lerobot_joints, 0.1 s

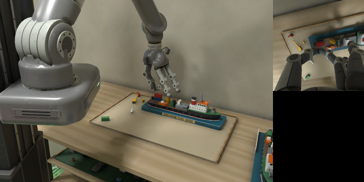R joints -70 39 -13 106 6 36 79, 348 479 120, 6 8 -100, 76 -65 0, 5, tips 0 -16 175, 30 101 174, 0 12 178, -30 101 174. Torso joints 869. Base. Camera 332 -660 567, -6 92 -39, 100 7 1
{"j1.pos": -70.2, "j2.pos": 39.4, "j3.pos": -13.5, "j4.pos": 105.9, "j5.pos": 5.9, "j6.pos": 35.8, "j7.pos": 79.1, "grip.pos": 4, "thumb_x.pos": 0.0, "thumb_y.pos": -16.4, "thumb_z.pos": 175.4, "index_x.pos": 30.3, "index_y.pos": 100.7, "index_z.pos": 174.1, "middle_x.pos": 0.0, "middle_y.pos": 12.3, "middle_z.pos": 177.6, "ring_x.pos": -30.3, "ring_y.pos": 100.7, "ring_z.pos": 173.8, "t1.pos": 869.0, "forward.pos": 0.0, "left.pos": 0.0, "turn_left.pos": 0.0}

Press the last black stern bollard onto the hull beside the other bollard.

{"j1.pos": -76.7, "j2.pos": 40.4, "j3.pos": -18.2, "j4.pos": 108.4, "j5.pos": 10.0, "j6.pos": 34.3, "j7.pos": 93.0, "grip.pos": 0, "thumb_x.pos": 0.0, "thumb_y.pos": -5.2, "thumb_z.pos": 170.8, "index_x.pos": 30.3, "index_y.pos": 99.1, "index_z.pos": 175.1, "middle_x.pos": 0.0, "middle_y.pos": -4.4, "middle_z.pos": 170.6, "ring_x.pos": -30.3, "ring_y.pos": 97.5, "ring_z.pos": 174.9, "t1.pos": 869.0, "forward.pos": 0.2, "left.pos": 0.0, "turn_left.pos": 0.0}
